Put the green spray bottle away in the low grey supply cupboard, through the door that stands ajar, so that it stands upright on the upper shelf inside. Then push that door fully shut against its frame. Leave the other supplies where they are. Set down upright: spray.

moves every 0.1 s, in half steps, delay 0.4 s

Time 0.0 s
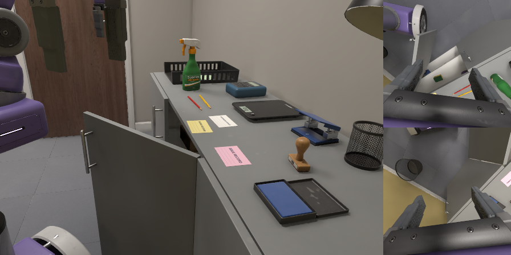C523 R467520347500600500549500587094e392460342 L429527510500600500549500587094e390441451

hold
L511508509499496494500
L531522523498492486500
L547530537500488480500
L554534544499486474500
L554530546498484470500
L552526546498482466500
L550520544500482464500
L547516543500482466500
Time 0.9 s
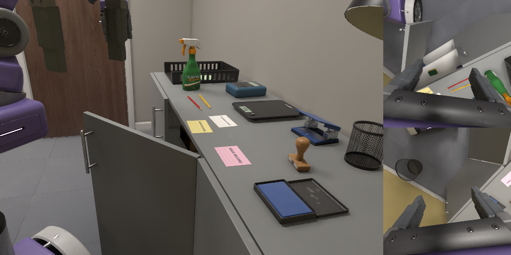C523 R467521347500600500549500587094e392460342 L436531515511599500543495590094e394443455

L545512539500482466500
L543508537498480466500
L540506535498480466500
L542506533500480466500
L540506532500480466500
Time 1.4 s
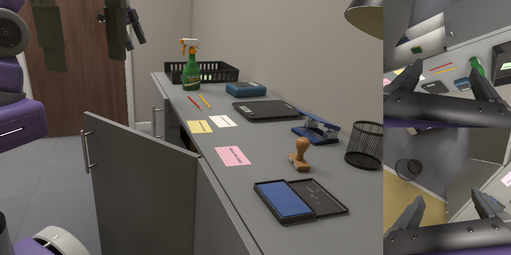C523 R467520347500600500549500587094e392460342 L450538527540592502526486596094e400448464

L540504532498480466500
L540504532498480466500
L540504530498480466500
L540504530498480468500
L540502530500480468500
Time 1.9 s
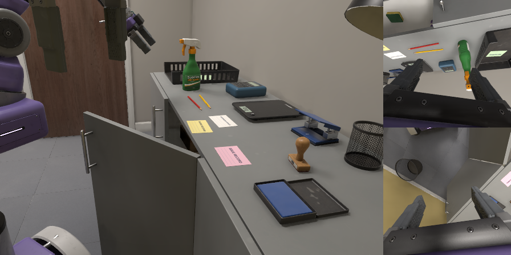C523 R467520347500600500549500587094e392460342 L460539536565575511503483599094e404452470

L538502530500478466500
L538502528500480466500
L538502528500482468500
L535502526500482470500
L531502523501484472500
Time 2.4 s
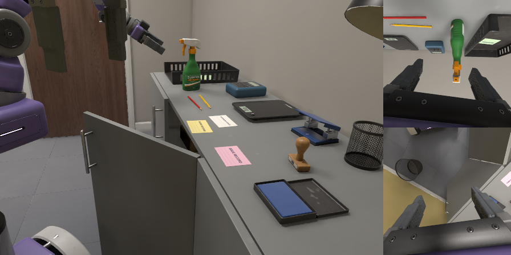C523 R467520347500600500549500587094e392460342 L470540543580555522482487598094e408458477

L527502521501486476500
L524502519502488480500e508526519
L522502516500490482500
L513500511500492486500
hold
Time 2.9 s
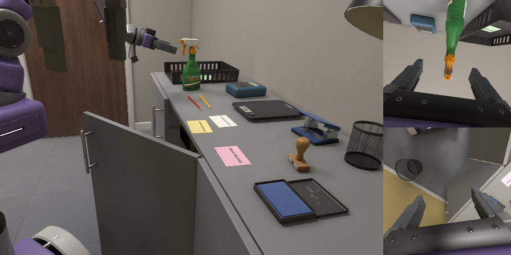C523 R467520347500600500549500587094e392460342 L480541551588529537462496593094e412466483

hold
L502502502
L517510508
L534518516
L545524521
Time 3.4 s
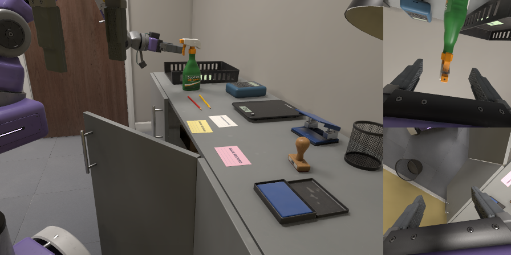C523 R467520347500600500549500587094e392460342 L484541554588519543456500590094e414471486

L547526523
L545524523
L541522521
L536518518
L532516514
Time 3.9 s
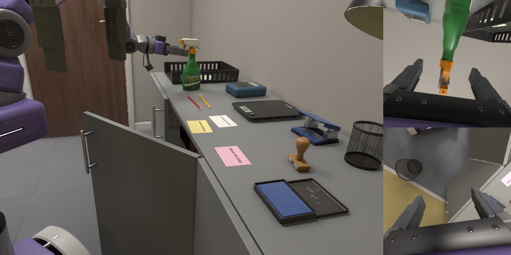C523 R467520347500600500549500587094e392460342 L492545557588519543456500590094e417476488

L525512511
L519510510
L511506505
hold
L500500500
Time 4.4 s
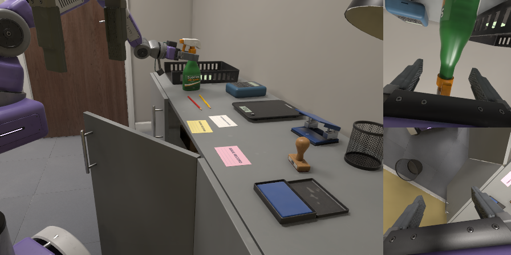C523 R467520347500600500549500587094e392460341 L502551562588519543456500590094e422486491

L500500500500500500460
L500500500500500500460
L500500500500500500460
hold
L500500500500500500460
L500500500500500500460
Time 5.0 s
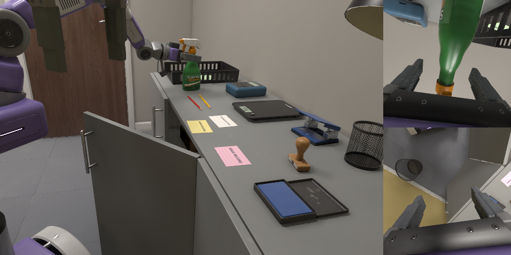C523 R467520347500600500549500587094e392460342 L504552563588519543456500590094e424489492

L500500500500500500460
L500500500500500500460
L500500500500500500470
hold
L500498500
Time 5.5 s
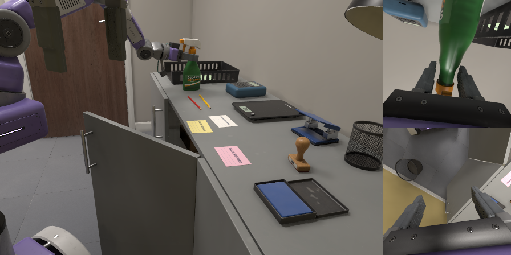C523 R467520347500600500549500587094e392460342 L504552563588519543456500590037e424489492

L500486500
L500474500
L502462500
L500466500
L500476500
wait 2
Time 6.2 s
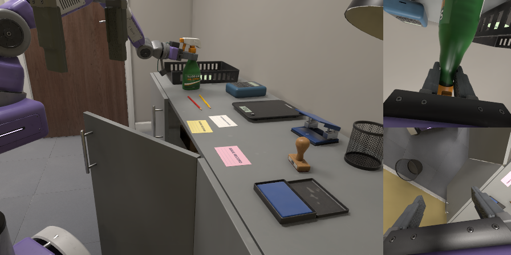C523 R467521347500600500549500587094e392460342 L504551563588519543456500590030e423487491

hold
L484484480502504498500
L467472460500510498500
L451470441500518500500e465448490
L443478426502526500500
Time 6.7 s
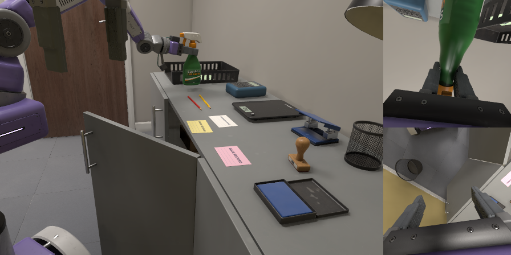C523 R467520347500600500549500587094e392460342 L504545564588519543456500590030e423485490

L438490415502534498500
L437498409500538498500
L435504409500538500500
L435508409502538500500
L437514411502540500500
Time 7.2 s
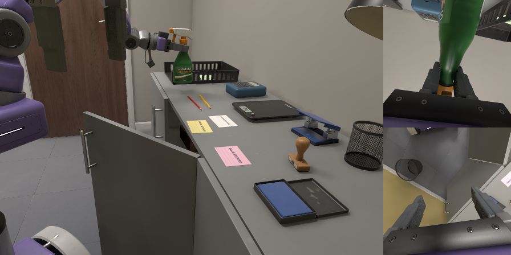C523 R467520347500600500549500587094e392460342 L493541550594519529470500595030e417475488

L440518415500540498500
L444528422500540498500
L451542427500540498500
L465566440500538500500
L478588450500538500500
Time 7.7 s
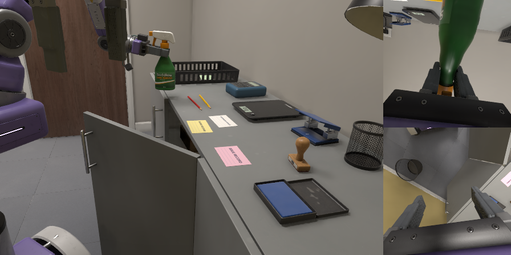C523 R467521347500600500549500587094e392460342 L476543526598519495505500600030e411470487

L487600455500538500500
L489604457500536500500
L493602457500532500500
L495602456500532500500
L501600458500528500500
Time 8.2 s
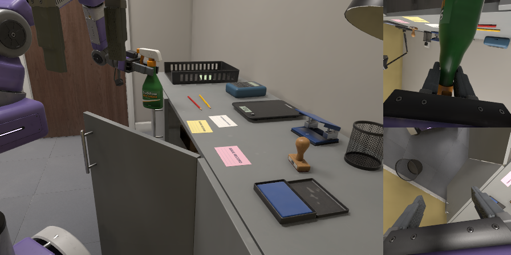C523 R467520347500600500549500587094e392460341 L467560509590518461539500592030e412481495

L505600459500526500500
L513598460500522500500
L522598461500516500500
L536594464
L549588468
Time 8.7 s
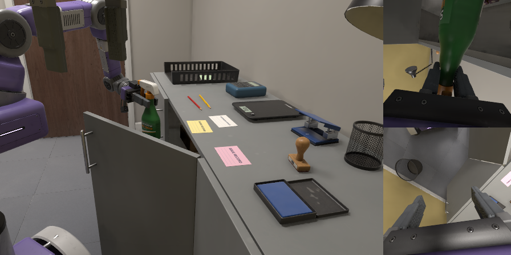C523 R467520347500600500549500587094e392460341 L466588498575518437564500577030e417508502

L565578474500490500500
L578568477500480500500
L589558483500472500500
L595548489500466502500
L594538493500464502500
